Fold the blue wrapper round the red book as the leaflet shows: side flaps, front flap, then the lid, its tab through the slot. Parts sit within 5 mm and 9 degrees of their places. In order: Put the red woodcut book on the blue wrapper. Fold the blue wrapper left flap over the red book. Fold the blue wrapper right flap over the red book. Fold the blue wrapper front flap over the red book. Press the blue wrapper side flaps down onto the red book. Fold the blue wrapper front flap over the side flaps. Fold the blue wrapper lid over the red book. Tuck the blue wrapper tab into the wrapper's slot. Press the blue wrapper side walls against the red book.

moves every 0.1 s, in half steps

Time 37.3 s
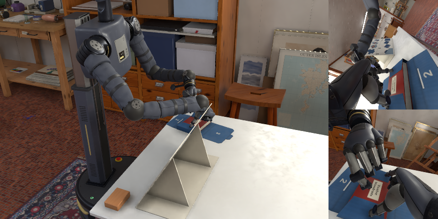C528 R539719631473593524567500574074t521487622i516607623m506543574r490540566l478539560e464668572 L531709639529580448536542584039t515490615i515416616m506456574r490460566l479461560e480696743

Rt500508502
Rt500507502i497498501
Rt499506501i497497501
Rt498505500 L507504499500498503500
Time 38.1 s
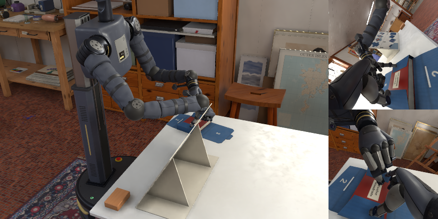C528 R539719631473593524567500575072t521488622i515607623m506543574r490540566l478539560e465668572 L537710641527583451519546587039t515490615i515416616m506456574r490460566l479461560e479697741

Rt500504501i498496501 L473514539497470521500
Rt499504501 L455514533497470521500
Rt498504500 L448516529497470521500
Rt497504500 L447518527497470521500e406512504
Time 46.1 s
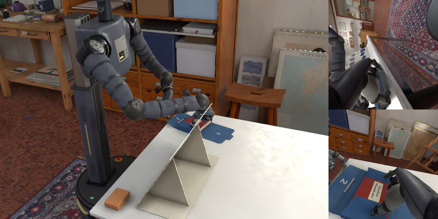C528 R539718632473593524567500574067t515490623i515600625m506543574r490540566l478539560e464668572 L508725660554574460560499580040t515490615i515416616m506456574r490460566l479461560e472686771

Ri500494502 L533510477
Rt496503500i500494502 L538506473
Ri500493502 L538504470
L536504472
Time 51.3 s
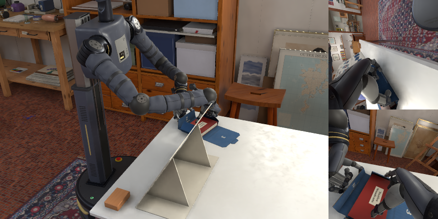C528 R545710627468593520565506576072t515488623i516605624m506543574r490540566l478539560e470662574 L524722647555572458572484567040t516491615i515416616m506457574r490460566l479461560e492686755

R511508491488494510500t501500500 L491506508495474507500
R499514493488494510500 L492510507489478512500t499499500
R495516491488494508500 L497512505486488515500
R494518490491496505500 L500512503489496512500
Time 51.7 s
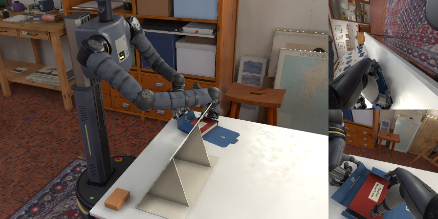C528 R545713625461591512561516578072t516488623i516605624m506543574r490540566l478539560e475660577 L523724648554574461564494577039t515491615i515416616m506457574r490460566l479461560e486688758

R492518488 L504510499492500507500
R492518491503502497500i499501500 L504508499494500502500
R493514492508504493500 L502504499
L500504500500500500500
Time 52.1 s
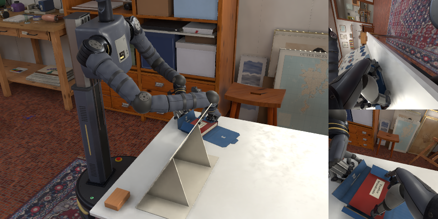C528 R543716623463592514562513577071t516488623i515605624m506543574r490540566l478539560e473661576 L523725648552574458563499577039t515490615i515416616m506457574r490460566l479461560e486688758

hold
R501504502 L500502500
R500504500
hold
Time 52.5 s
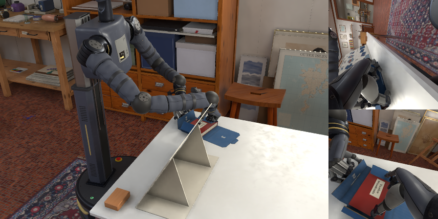C528 R543716623463592514562513577071t516488623i515604624m506543574r490540566l478539560e472662575 L523725648552574458563499577039t515490615i515416616m506457574r490460566l479461560e486688758

Ri499503499
L499502498
R498504501
L497502500
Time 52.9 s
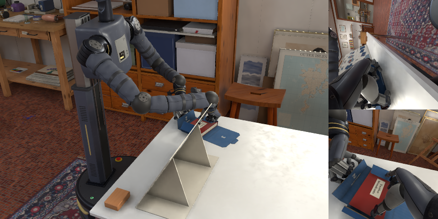C528 R543716623463592514562513577072t516488623i514607623m506543574r490540566l478539560e472662575 L523725648552574458564499577039t515490615i515416616m506457574r490460566l479461560e486688758

Ri500501500
hold
Ri501500500
R501500502498500501500
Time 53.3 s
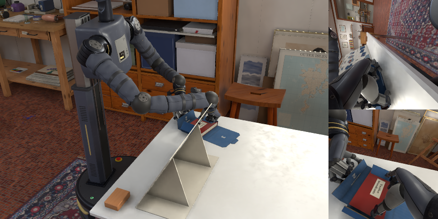C528 R543716623463592514562513577072t516488623i515606624m506543574r490540566l478539560e472662575 L523725648552574458564499577039t515490615i515416616m506457574r490460566l479461560e486688758

R504496502491496511500
R508490501482492518500
R511488504477490520500
R508490503479490518500
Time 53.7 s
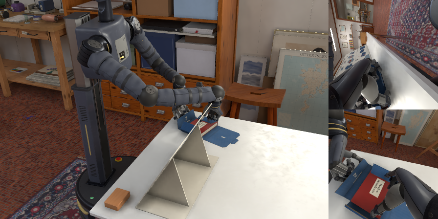C528 R544714623452588500555531578071t516488623i516605624m506543574r490540566l478539560e480657581 L523725648552574458563499577039t515490615i515416616m506457574r490460566l479461560e486688758

R503496500488494510500
R502500499
Ri500503499
hold
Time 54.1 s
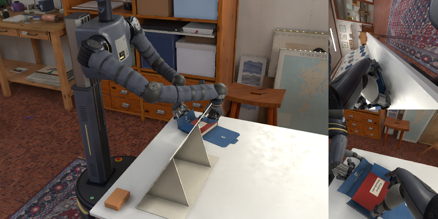C528 R544713623449586496553535577072t516488623i516605624m506543574r490540566l478539560e483655585 L523725648552574458564499577039t515490615i515416616m506457574r490460566l479461560e486688758

Rt500501501
Rt499491496
Rt498484492
Rt498483492
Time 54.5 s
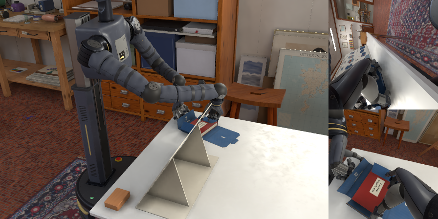C528 R544713623449586496553535577080t515480620i516607623m506543574r490540566l478539560e483655585 L523725648552574458564499577039t515490615i515416616m506457574r490460566l479461560e486688758

hold
hold
hold
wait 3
R495506494505502496500
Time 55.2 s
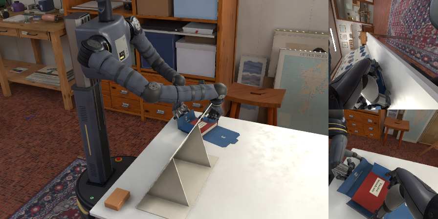C528 R544713623449586496553535577087t514474617i516607623m506543574r490540566l478539560e483655585 L523725648552574458564499577039t515490615i515416616m506457574r490460566l479461560e486688758

R489510491511506491500
R485514489515508487500
R488514492518510484500e458520454
R490514495517510486500
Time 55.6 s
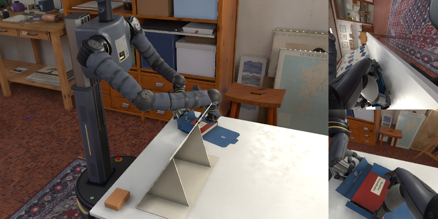C528 R542715621459591510561519577087t514473617i516608623m506543574r490540566l478539560e475659576 L523725648552574458564499577039t515490615i515416616m506457574r490460566l479461560e486688758

R493512498514508485500
R496508498
R499504498503502497500
hold
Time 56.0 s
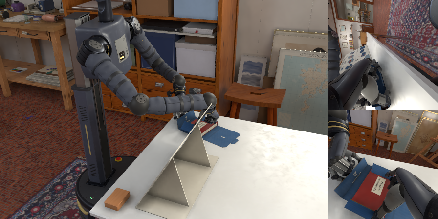C528 R541716621464592515564512576088t514473616i516608623m506543574r490540566l478539560e470662573 L523725648552574458564499577039t515490615i515416616m506457574r490460566l479461560e486688758

hold
Rt500504502
Rt501513506
Rt503523508
Rt504524507
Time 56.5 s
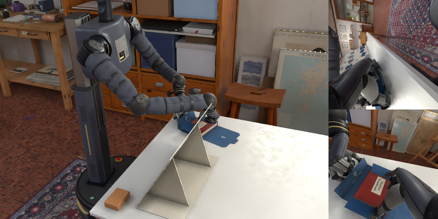C528 R541716621464592516564512576076t515484622i516608623m506543574r490540566l478539560e470662573 L523725648552574458564499577039t515490615i515416616m506457574r490460566l479461560e486688758

Rt504523503
Rt504524499
Rt504525497
Rt504524494
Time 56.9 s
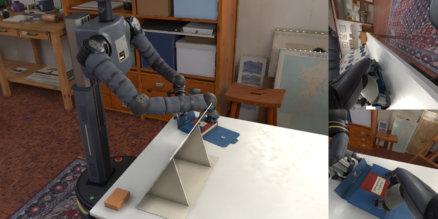C528 R541716621464592516564512576050t519511624i516608623m506543574r490540566l478539560e470662573 L523725648552574458564499577039t515490615i515416616m506457574r490460566l479461560e486688758

hold
Rt500501500
Rt497486504
Rt497483505
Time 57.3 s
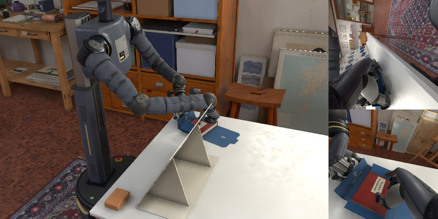C528 R541716622464592516564512576037t521523622i516608623m506543574r490540566l478539560e470662573 L523725648552574458564499577039t515490615i515416616m506457574r490460566l479461560e486688758

Rt497487503
Rt499494501
hold
R501500502494496505500
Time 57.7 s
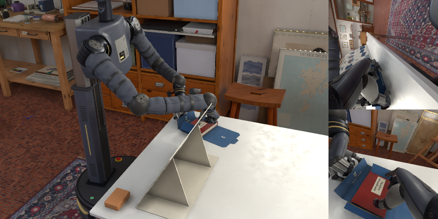C528 R541716622464592516564512576050t519511625i516608623m506543574r490540566l478539560e470662573 L523725648552574458564499577039t515490615i515416616m506457574r490460566l479461560e486688758

R505494503488492513500
R510490505483490517500
R512492505482490516500
R508494503486494512500
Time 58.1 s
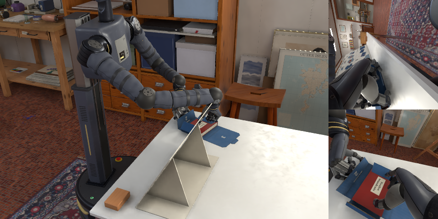C528 R542715622455589505558525578050t519510625i516608623m506543574r490540566l478539560e478657579 L523725648552574458563499577039t515490615i515416616m506457574r490460566l479461560e486688758

hold
hold
hold
hold
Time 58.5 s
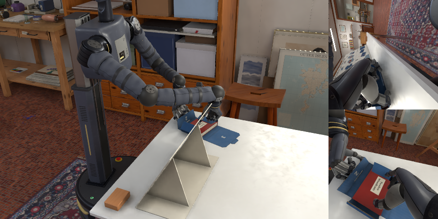C528 R543714622452588500556530577050t519510625i516608623m506543574r490540566l478539560e480656581 L523725648552574458564499577039t515490615i515416616m506457574r490460566l479461560e486688758

Rt499496500
Rt497481500
Rt496475497
Rt496472493
Rt497475490
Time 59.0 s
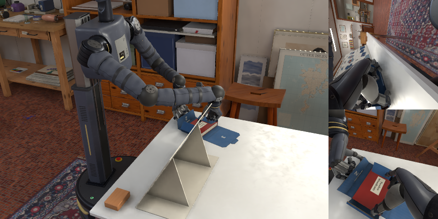C528 R543714622452588500556530577070t516490624i516608623m506543574r490540566l478539560e480656581 L523725648552574458564499577039t515490615i515416616m506457574r490460566l479461560e486688758

hold
hold
Rt499491495
hold
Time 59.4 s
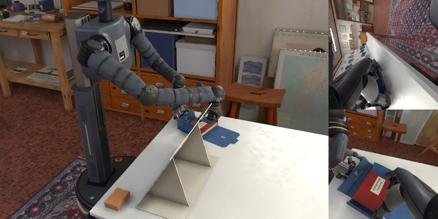C528 R543714622452588500556530577086t514474617i516608623m506543574r490540566l478539560e480656581 L523725648552574458564499577039t515490615i515416616m506457574r490460566l479461560e486688758

hold
R495508497508504493500
R490514495515508484500
R488516495518510482500
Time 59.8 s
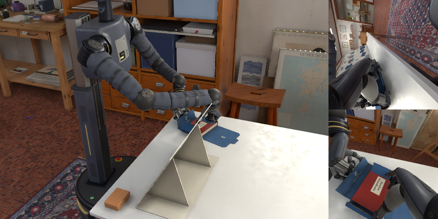C528 R542715622457590507559523577089t513472616i516608623m506543574r490540566l478539560e475659577 L523725648552574458564499577039t515490615i515416616m506457574r490460566l479461560e486688758

R490514495518510484500
R496508498512506490500
hold
Rt500496498
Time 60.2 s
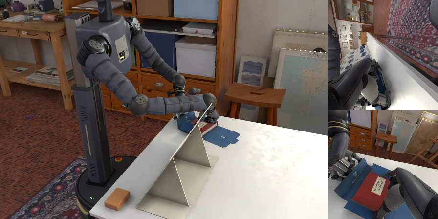C528 R541717621465592516564511576089t513472616i516608623m506543574r490540566l478539560e469663572 L523725648552574458564499577039t515490615i515416616m506457574r490460566l479461560e486688758

R500504500t500497498
hold
hold
hold
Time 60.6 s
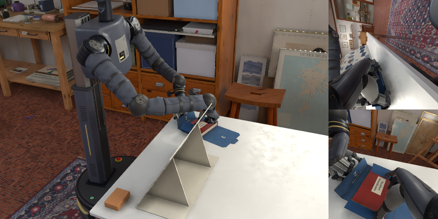C528 R541717621465592516564511576091t513469614i516608623m506543574r490540566l478539560e469663573 L523725648552574458564499577039t515490615i515416616m506457574r490460566l479461560e486688758

hold
R500500500t501516508i499498501
R500498500t502519509
Ri500497501
hold
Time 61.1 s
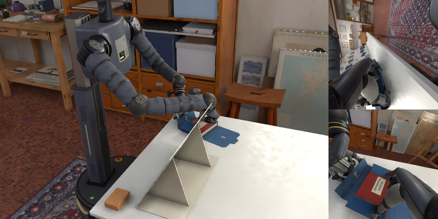C528 R541716621465592516564511576074t515485622i515606624m506543574r490540566l478539560e469663572 L523725648552574458564499577039t515490615i515416616m506457574r490460566l479461560e486688758

hold
R508502509t500507502i500491502
R514504517498500501500t500509502i500490502
R511506516502502499500
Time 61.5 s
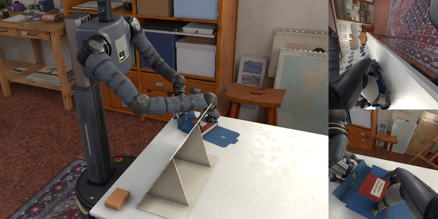C528 R543716623465592516564511576064t515491624i515598626m506543574r490540566l478539560e471663574 L523725648552574458564499577039t515490615i515416616m506457574r490460566l479461560e486688758

R505508509506504495500
R498512501511506491500
R494516500512506490500
R494520500509504492500
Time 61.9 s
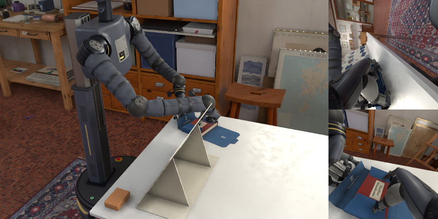C528 R543717625470593522567504574057t515497626i516594626m506543574r490540566l478539560e467666573 L523725648552574458564499577039t515490615i515416616m506457574r490460566l479461560e486688758

R497524500505502496500t500501499i499501499
R497524500502502499500t500507501i500493500
Rt500526502i501476500m500500497r500500497l501500498
Rt501540500i502465498
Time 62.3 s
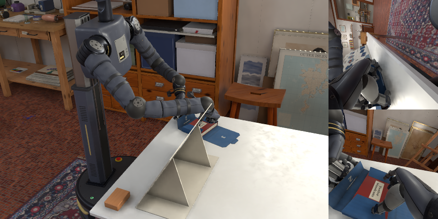C528 R544718625474593525568499573057t516495624i516591626m506543573r490540565l479539559e467666573 L523725648552574458563499577039t515490615i515416616m506457574r490460566l479461560e486688758

Rt500531500i501475499m500500497r500500497l501500497
Rt498517499i499495500m500500497r500500497
Rt496491498i498530500m500500502r500500502l500500502
Rt495488498i498528500m500500502r500500502l500500502
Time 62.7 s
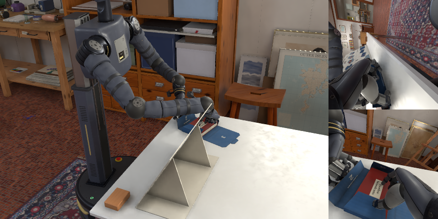C528 R543718624473593525568501573038t519506625i516574626m506543570r490540563l479539557e467666573 L522725648552574458564499577039t515490615i515416616m506457574r490460566l479461560e486688758

Rt495488498i499523499m500500504
Rt494491499i499511499r500500502l500500501
R493522498t494492499i500503500
R498514501508502494500t494485497i500507499
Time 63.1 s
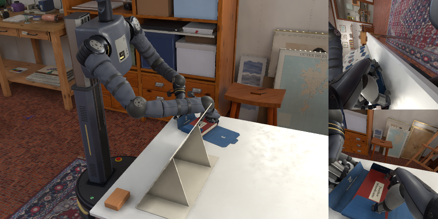C528 R544718625473593525568500573059t517497624i515598625m506543574r490540566l479539559e467666573 L523725648552574458563499577039t515490615i515416616m506457574r490460566l479461560e486688758

R507502505514506488500t494483495i501508499
R507494502517508486500t494486494i500507498
R503488495518508484500i500502499
R497486490518510484500t498498498e462510477
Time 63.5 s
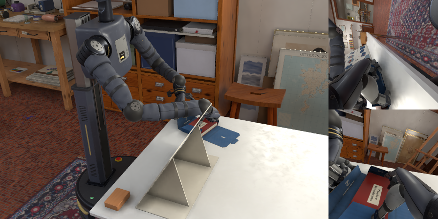C528 R546716626482592535571487569079t512479619i515603625m506543574r490540566l479539559e462669572 L523725648552574458564499577039t515490615i515416616m506457574r490460566l479461560e486688758

R494488487517510483500t500502501e459512477
R497494490511506488500t501506503e473510487
R499502496506502495500t502508504e490504495
Rt503509504
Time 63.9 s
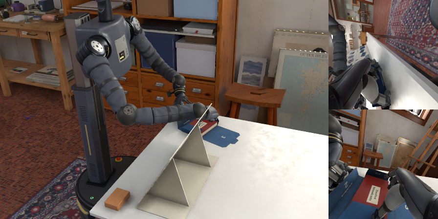C528 R545714624492590543573476564075t512483620i515601625m506543574r490540566l479539559e457672569 L523725648552574458564499577039t515490615i515416616m506457574r490460566l479461560e486688758

Rt503509503
Rt503509503
Rt503506502
hold
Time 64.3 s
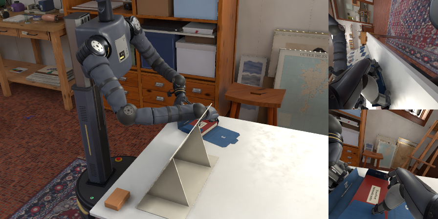C528 R545714624492590544573475564064t515493624i515601625m506543574r490540566l479539559e457672569 L523725648552574458564499577039t515490615i515416616m506457574r490460566l479461560e486688758

hold
Ri506509498
Ri507508498
Rt500500499i507508497
